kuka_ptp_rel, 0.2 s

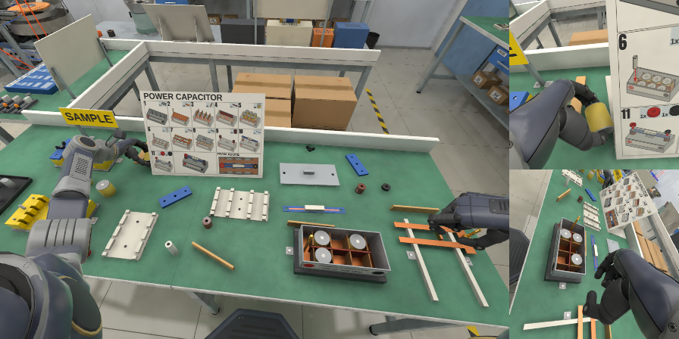R joints 94 61 -61 101 99 -105 -60, 332 -377 208, 0 0 -100, 41 91 0, 13, tips 17 27 106, 17 66 108, 6 44 74, -10 40 66, -22 40 59. L joints 50 56 -38 32 68 -53 -16, 632 485 33, 16 -44 -88, -94 -34 1, 45, tips 15 -15 124, 24 -75 125, 7 -75 125, -10 -40 62, -21 -40 56. Torso joints 590. Base. Head 6 50. Camera 110 9 647, 64 7 -77, 11 -99 0

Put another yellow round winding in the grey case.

R: GRIP(12.8)
L: PTP_REL {A1 0.00, A2 0.29, A3 0.16, A4 -0.43, A5 0.17, A6 -0.14, A7 -0.35}
L: GRIP(30.2)
L: SET_ring({ring_x 0.0, ring_y 0.0, ring_z -1.6})
